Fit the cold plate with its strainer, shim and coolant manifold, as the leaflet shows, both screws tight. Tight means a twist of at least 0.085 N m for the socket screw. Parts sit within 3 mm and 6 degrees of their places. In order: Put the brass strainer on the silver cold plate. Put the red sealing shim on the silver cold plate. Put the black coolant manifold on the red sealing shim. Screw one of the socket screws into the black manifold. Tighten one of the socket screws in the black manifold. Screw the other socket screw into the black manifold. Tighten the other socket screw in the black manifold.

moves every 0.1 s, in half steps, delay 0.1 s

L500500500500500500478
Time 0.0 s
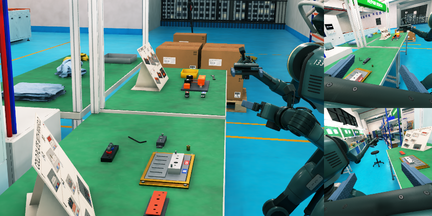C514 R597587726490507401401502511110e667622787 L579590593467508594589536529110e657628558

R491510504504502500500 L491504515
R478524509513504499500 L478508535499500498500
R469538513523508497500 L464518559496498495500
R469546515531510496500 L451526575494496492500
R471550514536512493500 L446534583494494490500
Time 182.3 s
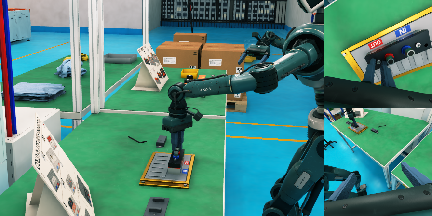C514 R614590810444557440427500569110e715585832 L517641630501600499423501436009e585568607

L503500501500546500500
L502500499500532500500
hold
L500500500
hold
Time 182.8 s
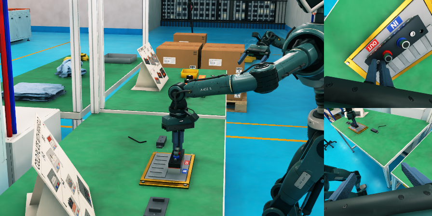C514 R614590810444557440427500569110e715585832 L517641630501600499410501457008e585568607

L500500500500502500500
L500500500500512500500
L500500500500524500500
L502500499500534500500
L502500499500542500500
L502500499502546499500e499490498
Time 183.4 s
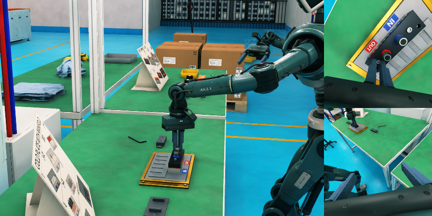C514 R614590810444557440427500569110e715585832 L517641630501600499403501474008e586568607

L503500501502544499500
L501500502500528500500
hold
hold
L499500503500476500510
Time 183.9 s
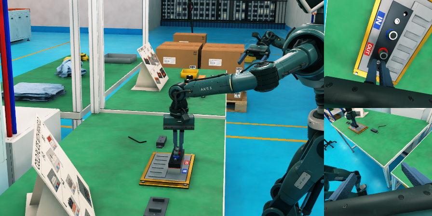C514 R614590809444557440427500569110e715585832 L518641630501600499400501499008e585567607

L497500503500452500507
L496500502500430500500
L496500500500416500500
L495500498500408500500
L497500497499412498500
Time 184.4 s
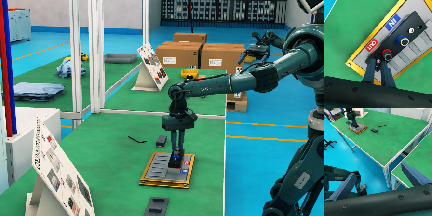C514 R614590810444557440427500569110e715585832 L517641631501600500415501448015e585568607

L498500496499444498500
hold
hold
hold
L501500502501530502485
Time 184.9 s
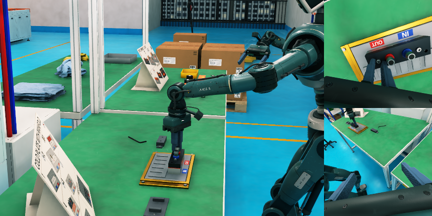C514 R614590810444557440427500569110e715585832 L516641630502600500436501423015e585568608

L502500504501564502500
L505500502500594500500
L505500502500612500500
L498500501500486500500
hold
